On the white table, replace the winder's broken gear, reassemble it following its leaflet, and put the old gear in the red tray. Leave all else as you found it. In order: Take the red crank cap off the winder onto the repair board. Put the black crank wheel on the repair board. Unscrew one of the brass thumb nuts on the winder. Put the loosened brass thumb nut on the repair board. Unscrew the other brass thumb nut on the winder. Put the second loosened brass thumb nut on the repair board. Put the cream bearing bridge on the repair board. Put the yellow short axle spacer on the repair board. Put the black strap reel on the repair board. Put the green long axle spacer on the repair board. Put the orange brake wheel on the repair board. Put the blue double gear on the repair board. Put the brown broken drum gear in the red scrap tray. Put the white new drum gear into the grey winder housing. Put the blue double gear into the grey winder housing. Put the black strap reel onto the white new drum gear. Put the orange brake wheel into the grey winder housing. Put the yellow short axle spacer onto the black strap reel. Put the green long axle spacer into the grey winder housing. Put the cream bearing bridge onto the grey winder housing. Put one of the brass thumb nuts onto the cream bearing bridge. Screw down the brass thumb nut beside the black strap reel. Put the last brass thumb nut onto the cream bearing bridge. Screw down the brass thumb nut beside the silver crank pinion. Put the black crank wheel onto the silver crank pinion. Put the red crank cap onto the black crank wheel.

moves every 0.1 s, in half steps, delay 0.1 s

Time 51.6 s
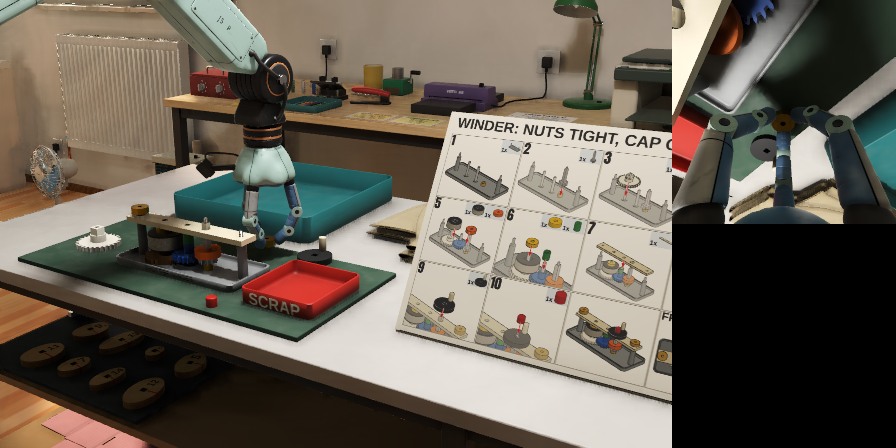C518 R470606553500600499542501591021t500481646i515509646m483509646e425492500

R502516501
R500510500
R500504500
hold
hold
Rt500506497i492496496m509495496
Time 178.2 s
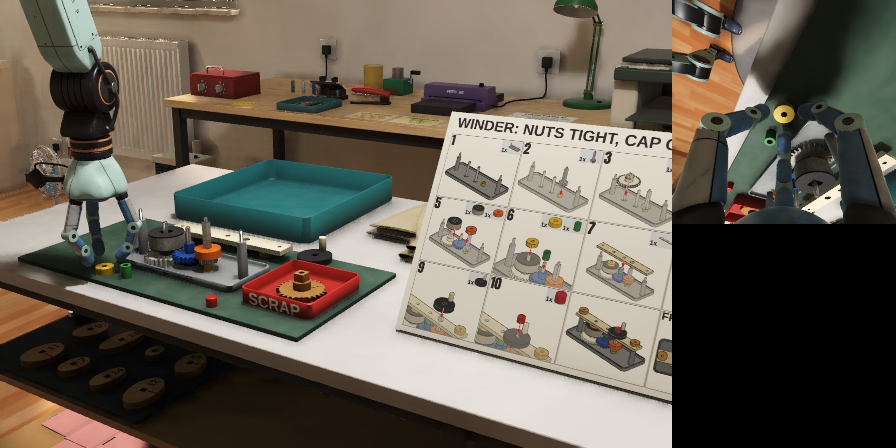C518 R408607539500600500555500584038t500473647i523513646m477513646e396468499

R500520500
R500512500
R500506500
hold
hold
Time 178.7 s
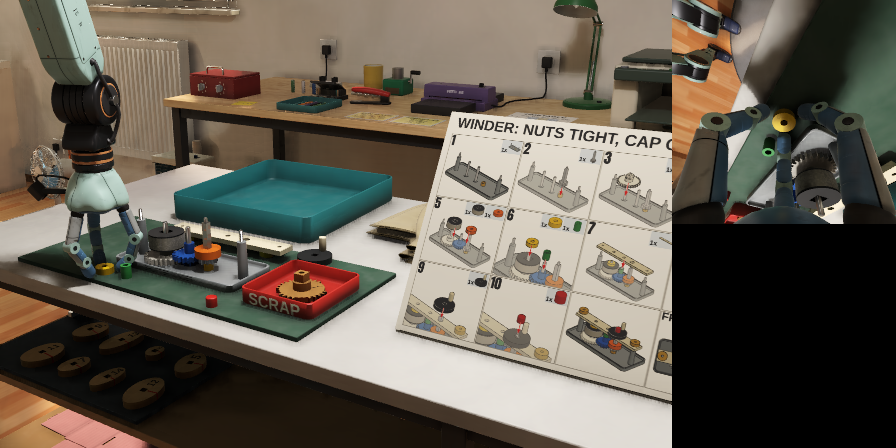C518 R408610539500600500555500584038t500473647i523513646m477513646e397470501

Rt500505500i496498500m504498500
hold
Rt500505500i496498500m504498500
Rt500505500i496498500m504498500
Rt500505500i496498500m504498500
Rt500505500i496498500m504498500
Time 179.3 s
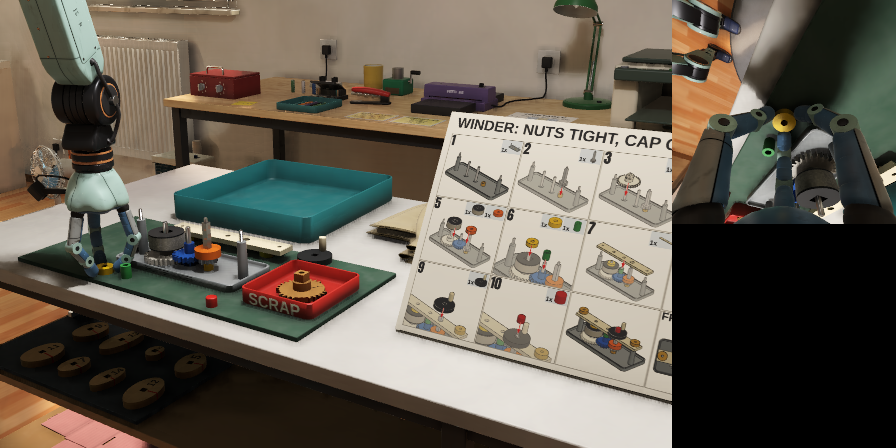C518 R408610539500600500555500584026t500480647i519511647m482511646e397470501

Rt500501500i499499500m500499500
Rt500504498i495497498m504497498
Rt500507496i491495495m508494495
Rt500509496i489493494m511493494
hold
Ri490494495
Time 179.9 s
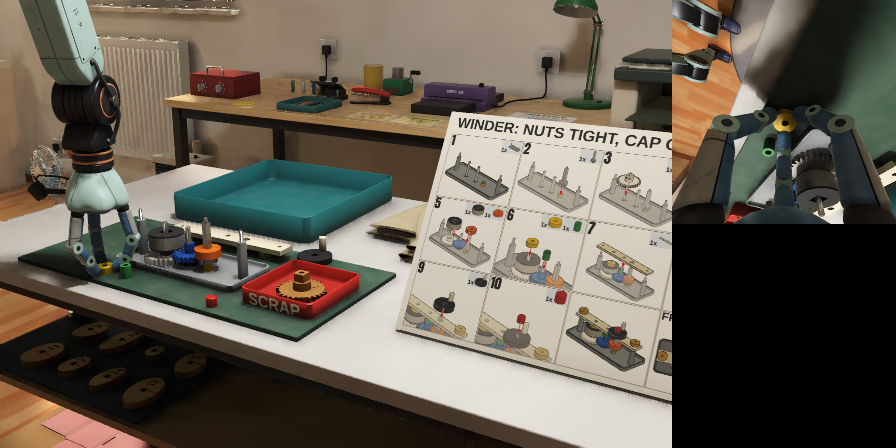C518 R408610539500600500555500584022t500482646i517510646m483510646e397470501

hold
Ri490495495
hold
R500498500
R502486501
R508472503
R526454509
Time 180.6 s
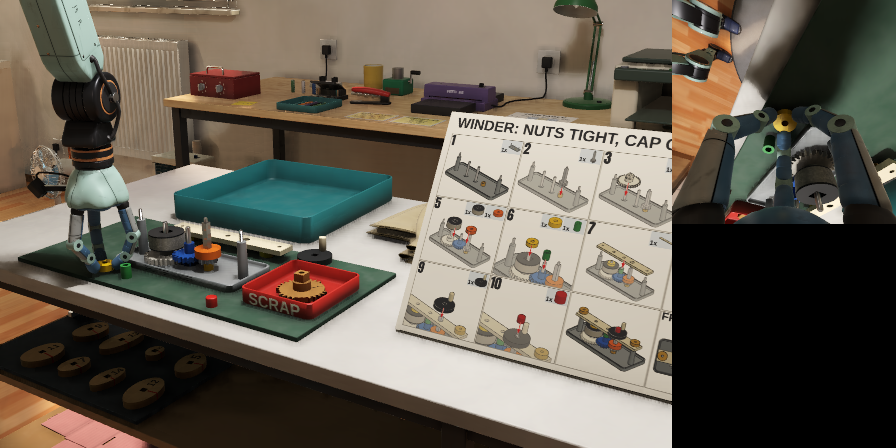C518 R409607539500600500555500584022t500482646i516509646m483510646e397468499

R546440519
R565434527
R574440531502500501500
R568450529
R557458525
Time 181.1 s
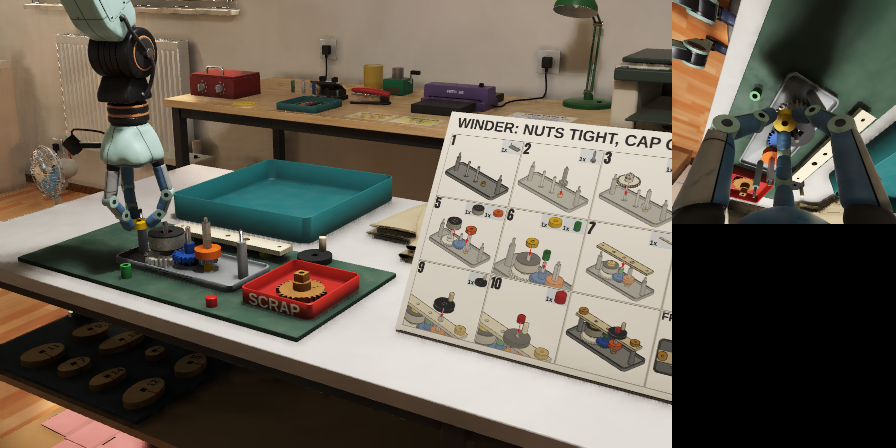C518 R424592545500600501555499583022t500482646i516509646m483510646e400464493

R539472516
R524484511
R511492506
R502498501
hold
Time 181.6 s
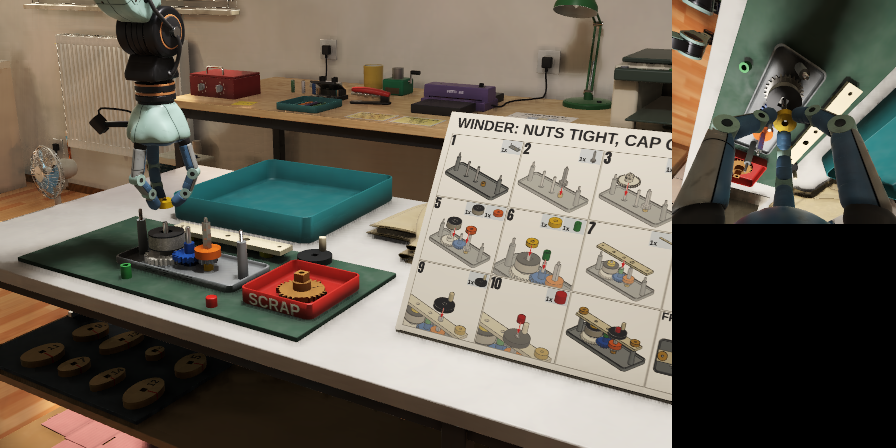C518 R431587548500600501555499583022t500482646i516509646m483510646e403464492

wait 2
R500506500
R498510499
R498512499
R500512500498500499500
R500512500
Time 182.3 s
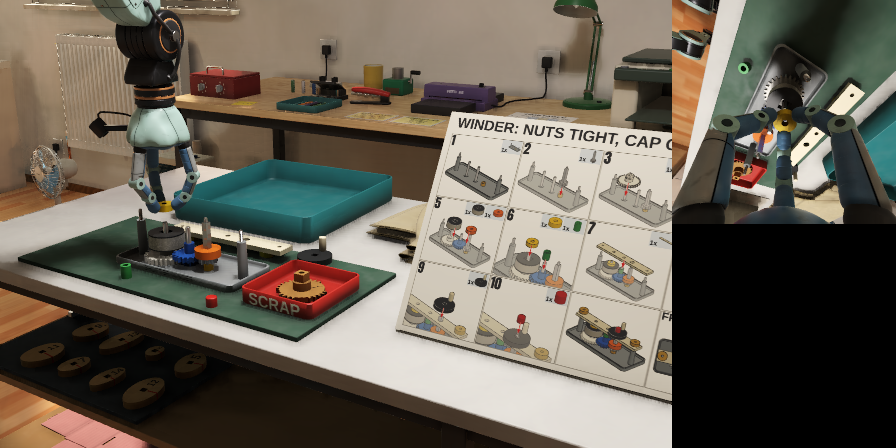C518 R431589548500600501555499583022t500482646i516509646m483510646e403466493

R500510500
R498510499
R498512499
R500512500t500508496i490496496m511495495
R500512500
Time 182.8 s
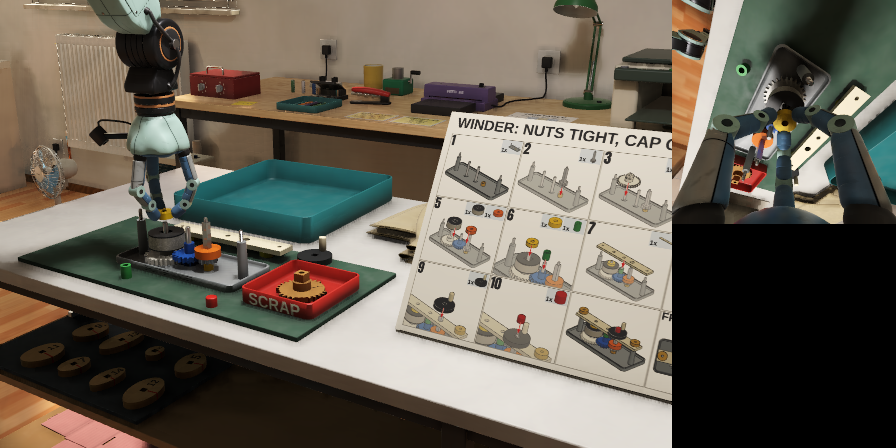C518 R431592548500600500555500584022t500482646i516509646m483510646e404467494

R500510500
R500510500
R500512500500498500500
R500512500
R500512500
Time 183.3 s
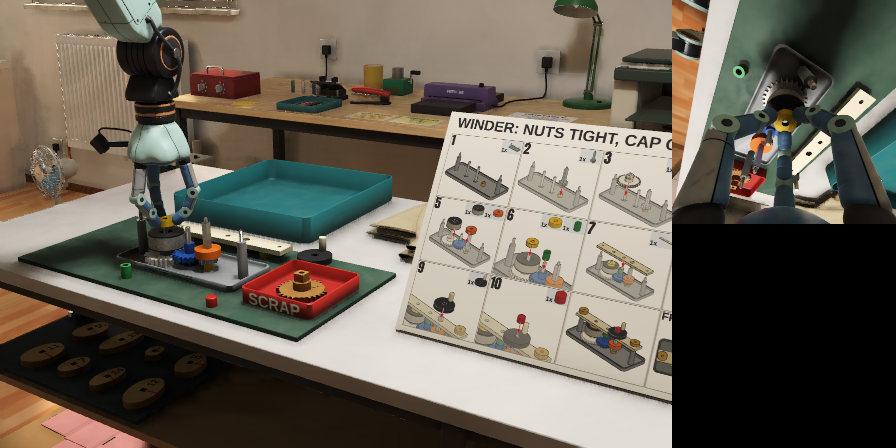C518 R431595548500600500555500584022t500483646i517510646m483511646e404468495

R500512500
R500510500
hold
hold
Rt500504498i494497497m506496497
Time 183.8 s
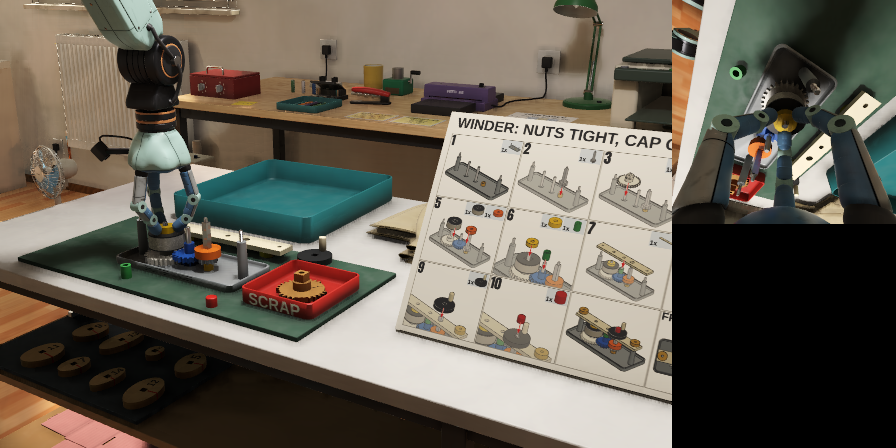C518 R431597548500600500554500584022t500483646i517510646m483510646e405470496

Rt500501500i499499500m501499500
Rt500498500i502501500m499501500
Rt500496500i503502500m497502500
Rt500493500i506503500m494503500
Rt500493500i506504500m493504500
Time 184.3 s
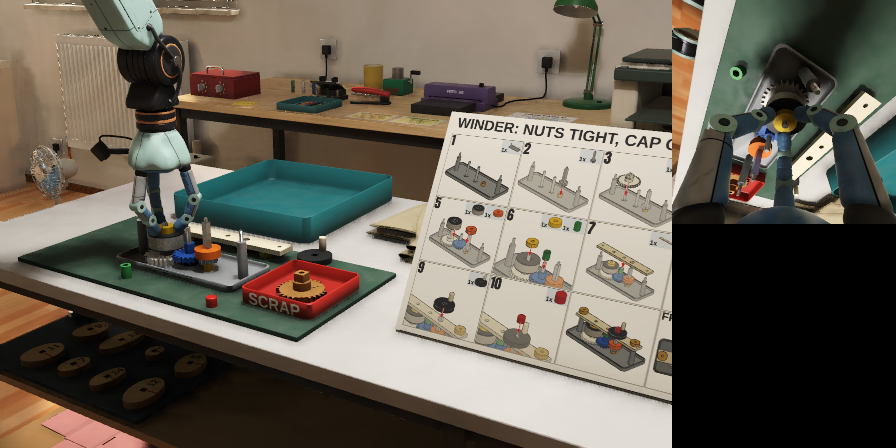C518 R431597548500600500554500584027t500479646i519511646m481511646e405470496

Ri506504500m493504500
Ri505503501m494503501
R500496500i504502501
R500484500
R497470497t500504500i497498500m507496500
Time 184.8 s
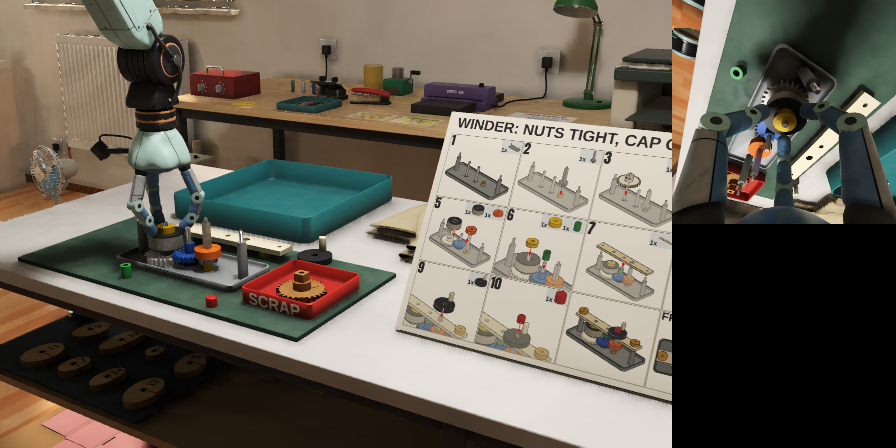C518 R431596548500600500554500584043t500473646i526515647m473516647e404469496

R491458490m509495500
R480460478i496497500m505497500
R465484460t500503501i496497500m504497500
R457508448i496498500
R455524448t500501500i499499499m502499499
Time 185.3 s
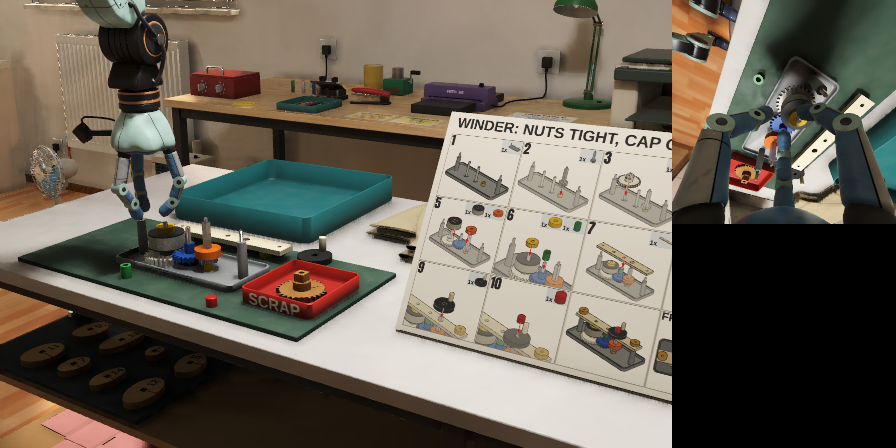C518 R425589541500600500554500584030t500478647i521512647m480511647e401462490

R462530457t500505498i494497498m507496497
R475528470t500501500i498499500m501500500
R488518485
R496510494
hold
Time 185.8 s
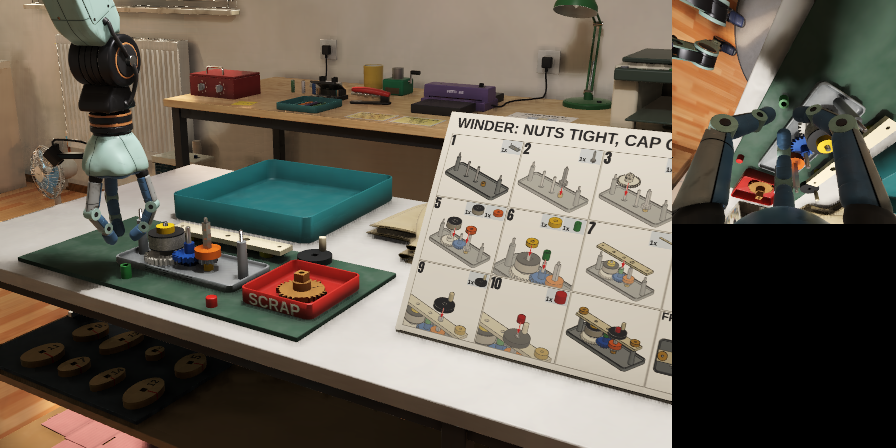C518 R418596533500600500554500584024t500480647i518510646m483510646e399460489

hold
R502514501
R502530501
R500546500
R500552500
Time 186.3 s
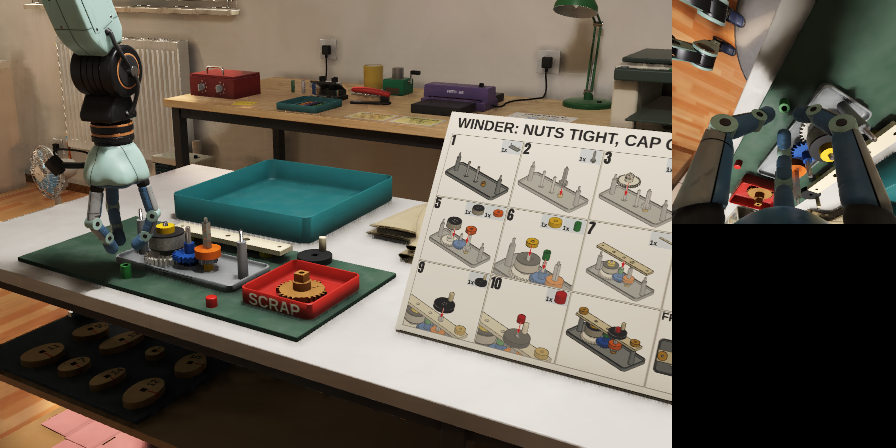C518 R418602533500600500554500584025t500480647i518510646m483510647e400464493

R500542500
R500526500
R500512500
hold
hold
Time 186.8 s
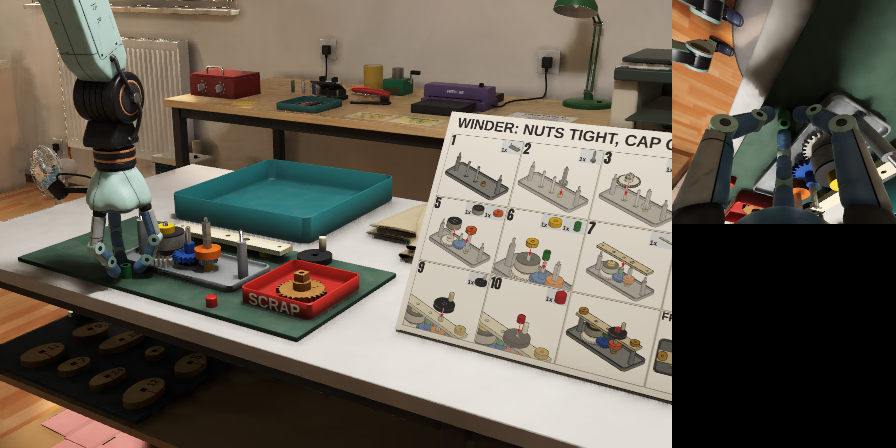C518 R418608533500600500554500584025t500480647i518510646m483510647e402468496

Rt500506500i496498500m504497500
hold
Rt500506500i496498500m504497500
Rt500506500i496498500m505497500
Rt500506500i496498500m505498500
Rt500502500i496497500m501500500
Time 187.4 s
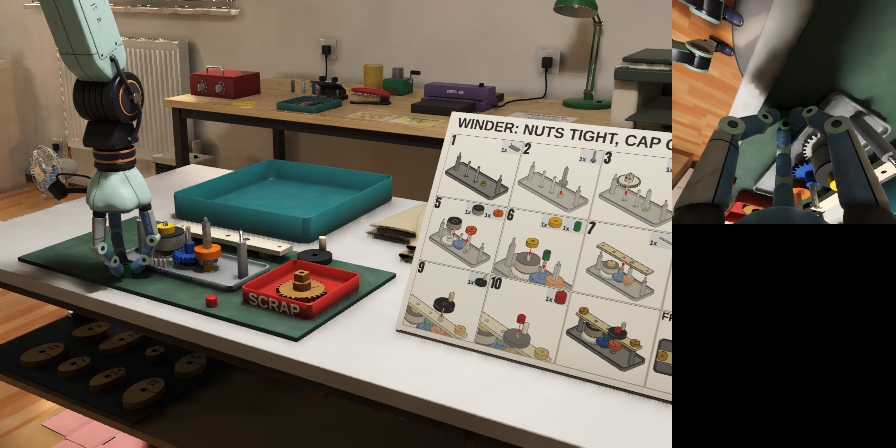C518 R418608533500600500554500584014t500487647i514508647m487507647e402468496

Rt500504498i496497498m505498497
Rt500507495i492495495m509495494
Rt500508495i491495494m511493494
Rt500506497i492496496m508495496
hold
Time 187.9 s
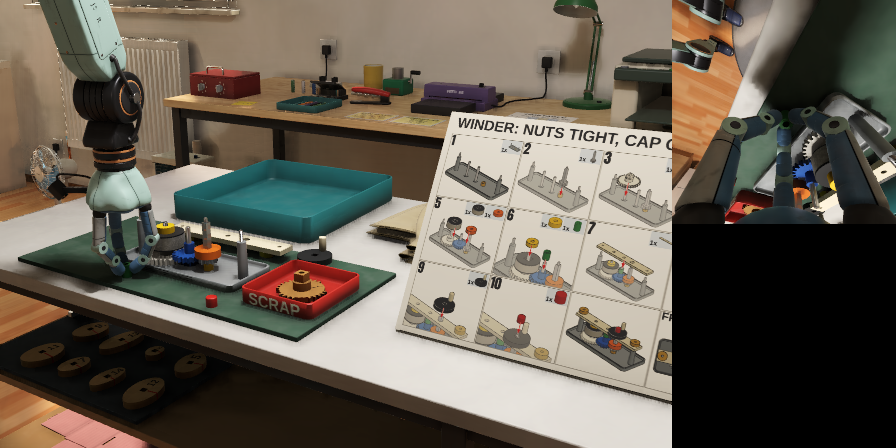C518 R418608533500600500554500584010t500489646i513507646m488507646e402468496

Ri493496496
hold
R500498500
R502488501
R509476503
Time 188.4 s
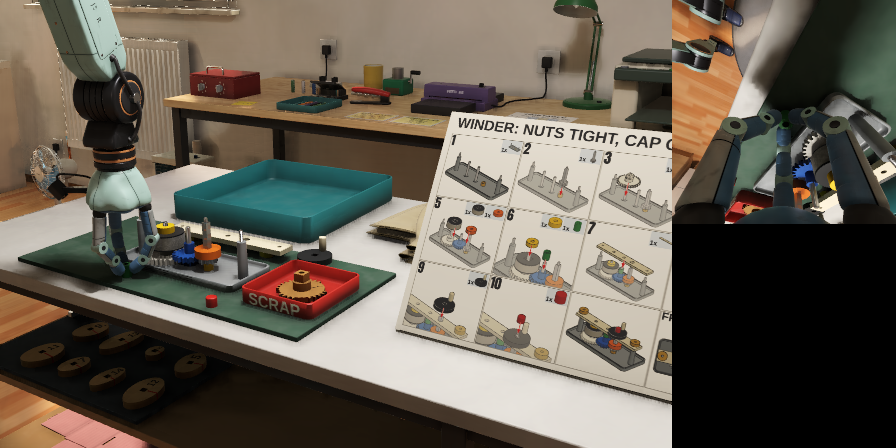C518 R418608533500600500554500584011t500488647i513507646m488507647e402468496

R528462510
R548450519
R563446525
R573442528
R568450524
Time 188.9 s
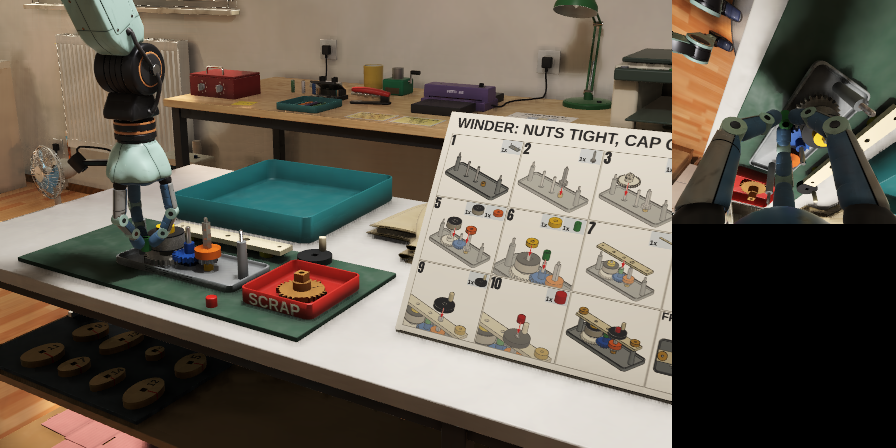C518 R428597537500600500554500584011t500488647i513507646m488507647e403464491

R555462520503500499500
R537474515
R522484510
R509492503
hold
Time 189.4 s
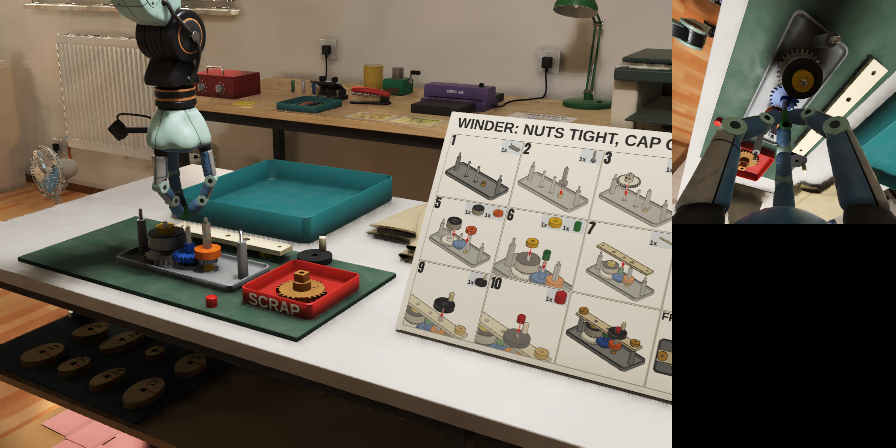C518 R441587542500600501554499584011t500488647i513507646m488507647e407464489

R500500500
hold
R500502500
R500506500
R498510499
R499510497
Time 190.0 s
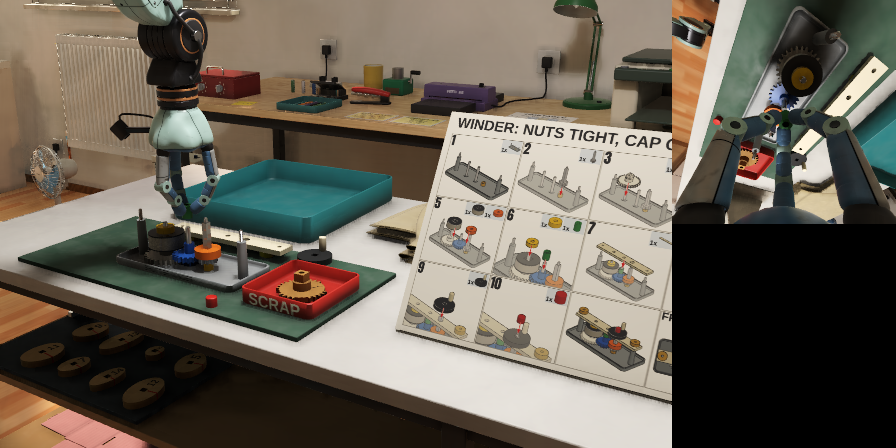C518 R441588542501600501554499584011t500488647i513507646m488507647e407464489

R499512497
R501512498
R500512500
R500510500
R500510500
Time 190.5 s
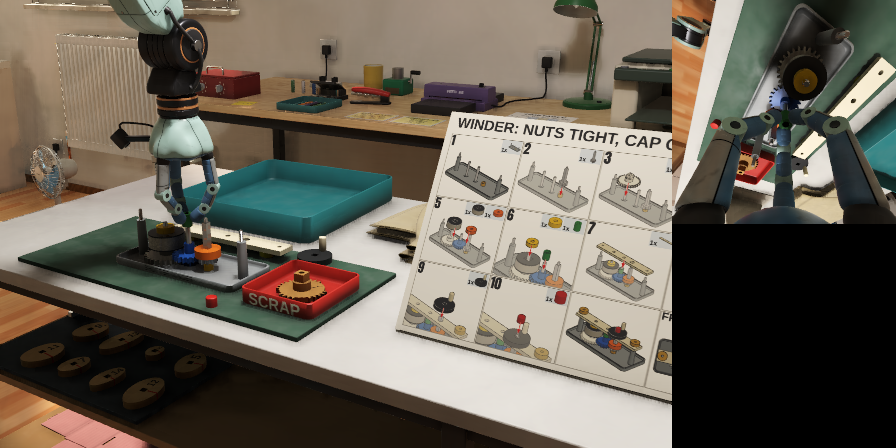C518 R441591541501600501554499584011t500488647i513507646m488507647e408466490

R500512500
R500512500
R500512500
R500512500
R500510500
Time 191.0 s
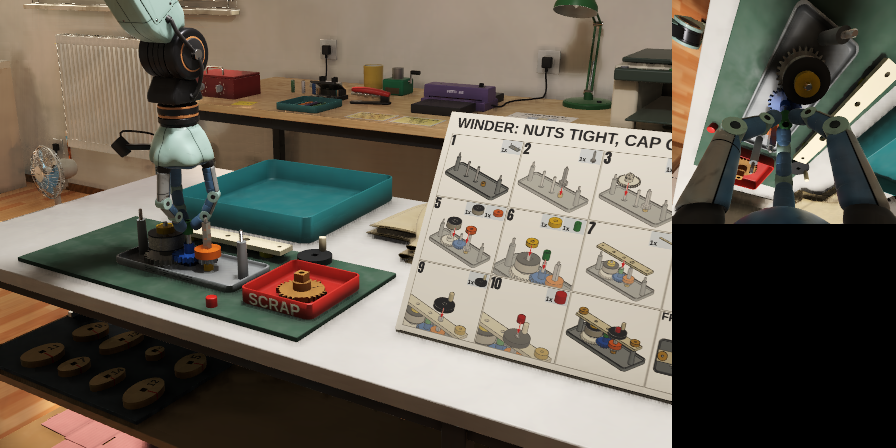C518 R441594541501600501554499584011t500488647i513507646m488507647e409467491

R500510500
R500512500
R500512500
R500510500
R500506500
